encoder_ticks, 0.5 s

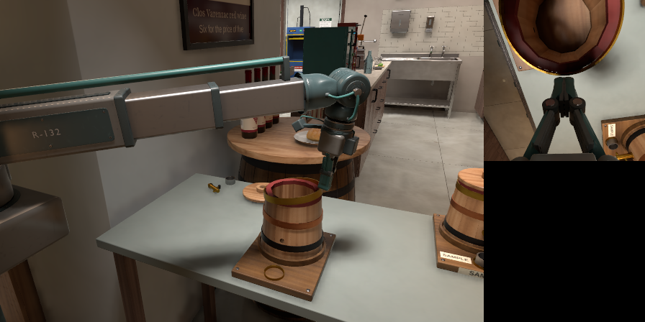R joints 54 94 147 147 6 -100 -135, 497 -575 223, 1 14 -99, 99 -14 -1, 0. Torso joints 702. Base. Camera -225 -718 557, 84 42 -36, 44 -90 -2
2661,3120,147,147,2111,908,513,0,702,0,0,2048

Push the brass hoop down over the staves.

2661,3103,147,147,2111,924,512,0,702,0,0,2048
